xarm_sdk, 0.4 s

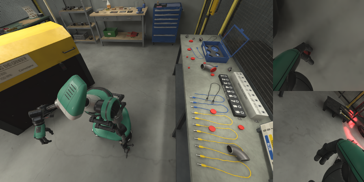R 461 -196 818, 0 1 -100, 93 38 1, 42, tips 15 18 124, 23 75 125, 6 75 125, -10 40 66, -22 39 59. L 309 293 64, 70 20 -68, 68 12 73, 96, tips 15 37 106, 22 -129 108, 4 -103 125, -14 -132 104, -28 -70 109. Base. Camera 546 583 1647, -62 -22 -75, -26 96 -7
right.set_servo_cartesian([461.5, -196.1, 817.7, 179.7, -0.5, 112.3])
right.set_gripper_position(370)
right.move_thumb(14.8, 18.3, 124.4)
right.move_index(23.5, 74.8, 125.0)
right.move_middle(6.1, 75.3, 125.4)
right.move_ring(-9.5, 40.3, 66.1)
right.move_little(-21.7, 38.5, 59.3)
left.set_servo_cartesian([308.8, 293.3, 64.3, 133.2, -3.1, 103.3])
left.set_gripper_position(850)
left.move_thumb(14.6, 36.8, 106.2)
left.move_index(22.0, -129.3, 107.6)
left.move_middle(4.1, -103.1, 124.9)
left.move_ring(-14.1, -131.8, 103.7)
left.move_little(-27.6, -70.0, 109.5)
base.move(0.0, 0.0, 0.0)

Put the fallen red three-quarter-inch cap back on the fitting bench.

right.set_servo_cartesian([461.6, -196.0, 817.3, 179.7, -0.5, 112.3])
left.set_servo_cartesian([309.5, 293.5, 82.0, 132.9, -3.1, 103.4])
left.move_index(20.7, -129.5, 107.2)
left.move_middle(4.1, -102.9, 124.9)
left.move_ring(-12.6, -131.2, 104.3)
left.move_little(-27.8, -70.2, 109.7)
